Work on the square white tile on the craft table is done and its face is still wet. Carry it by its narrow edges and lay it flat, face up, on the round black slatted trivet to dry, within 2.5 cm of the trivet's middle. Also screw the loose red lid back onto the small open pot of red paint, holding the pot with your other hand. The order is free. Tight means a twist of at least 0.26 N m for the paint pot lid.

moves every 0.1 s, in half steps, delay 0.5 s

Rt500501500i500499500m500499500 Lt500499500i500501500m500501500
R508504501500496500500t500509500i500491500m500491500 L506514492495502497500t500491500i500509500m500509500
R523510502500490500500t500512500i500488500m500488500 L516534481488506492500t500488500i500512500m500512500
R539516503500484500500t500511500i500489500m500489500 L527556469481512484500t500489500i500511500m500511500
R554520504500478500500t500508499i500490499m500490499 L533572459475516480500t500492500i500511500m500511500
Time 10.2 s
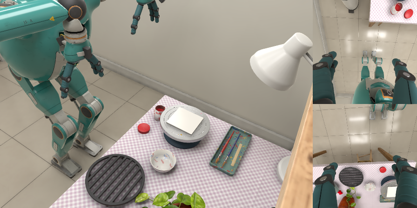C541 R452627413500600500554500584126t500425646i512574647m488574647e384581387 L498612494500600500445500416126t500575645i512426647m488426647e517568565

R561522503500476500500t500506500i500489500m500489500 L537580450469520476500t500493500i500511500m500511500
R565524505500474500500t500506500i500489500m500489500 L537580448465520475500t500494500i500511500m500511500
R566526507500472500500t500506500i500488500m500488500 L533576446464520473500t500494500i500511500m500511500e513544515
R568526505499470498500t500507500i500489500m500489500 L528570447464522473500t500494500i500510500m500510500e510542512
R568526505499470498500t500508500i500496500m500496500 L523564446465522475500t500493500i500504500m500504500
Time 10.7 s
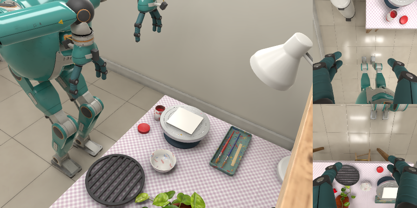C541 R460630414500600500544500590104t500439646i512559647m488559647e392583387 L503623487510599486438495422104t500562646i512440647m488440647e520574567

R568526505500472497500t500508500i500496500m500496500 L517558449465520475500t500492500i500503500m500503500
R568526505502472499500t500509500i500497500m500497500 L512554453464520473500t500500499i500501500m500501500
R568526505500470500500t500501500i500496500m500496500e558510524 L509550455464522473500t500495500i500508499m500508499
R563532506499468498500t500510499i500488499m500488499 L503544458464522473500t500498500i500501500m500501500
R559540505499466498500t500502500i500499500m500499500 L497540460464520473500t500495500
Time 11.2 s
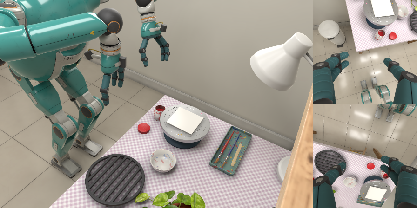C541 R480638415499600500516500599077t500450646i512544647m488544647e410588390 L512644470527582449420489440079t500551646i512455647m488455647e523587569

R544542502499472498500i500501500m500501500 L490528467471518478500t500491499i500505500m500505500e496602514
R525532502t500499500i500505500m500505500 L489514478479514484500t500498500i500499500m500499500e484624524
R513524502500496497500 L489504483484510487500e468648527
R511526501 L493500485485510489500e450660524
R513528500500498500500 L498502488485508489500t500501500e435656519
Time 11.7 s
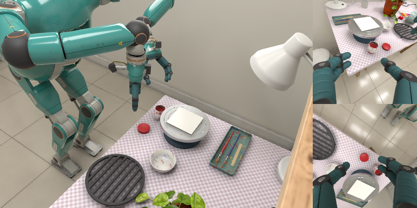C541 R496646416499600500488500599060t500459645i512536646m488536646e425593397 L513655458531556423409493458071t500546646i512458647m488458647e525606570

R511534501 L502526487487504490500e416654509
R507544502500496500500 L503558485490502495500e395648497
R503542500 L504566483496502498500e406612491
R500534500500498500500 L504554483e435568485
R500520500 L502532487e464534489
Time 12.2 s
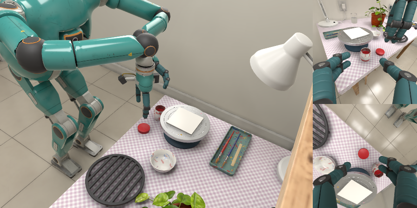C541 R501654417500600500481500598065t500458646i512541647m488541647e429597399 L511656453528539412405499469069t500544646i512458647m488458647e515645576

L500512494e485514495
R500500500 L499502498e499502498
hold
Lt500499500i500502500m500502500
L504502486t500496500i500503500m500503500
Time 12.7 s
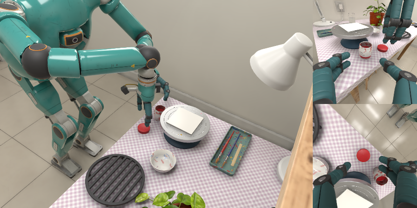C541 R502664417500600500479500598066t500458646i512541647m488541647e430602400 L513669449527535410404500471069t500544646i512458647m488458647e495670574

L507506468t500499500i500501500m500501500
L509510455t500494500i500504500m500504500
L512514453t500484497i500512498m500512498e491508452
L513514457t500498500i500502500m500502500
L510514465t500504500i500498500m500498500
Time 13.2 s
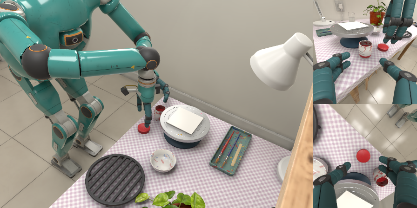C541 R502664417500600500479500598066t500458646i512541646m488541647e430602400 L513670448528534410404500471067t500543646i512459647m488459647e495670573

L506510479
L502504493
L502500499
hold
Rt500502500i500498500m500498500 Lt500498500i500502500m500502500
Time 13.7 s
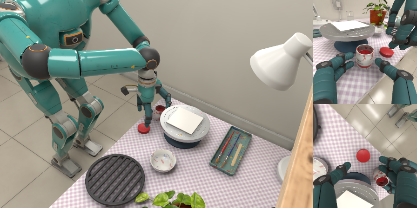C541 R502664417500600500479500598066t500458646i512541646m488541647e430602400 L516673436527534410404500471055t500536645i512464646m488464646e494671562

Rt500504500i500497500m500497500 Lt500490500i500510500m500510500
Rt500501500i500499500m500499500 Lt500488500i500512500m500512500
Rt500506500i500496500m500496500 Lt500488500i500512500m500512500
Rt500501500i500499500m500499500 Lt500496500i500503500m500503500
Lt500487497i500510498m500509498
Rt500498500 Lt500477492i500517495m500517495
Lt500472489i500522493m500521493
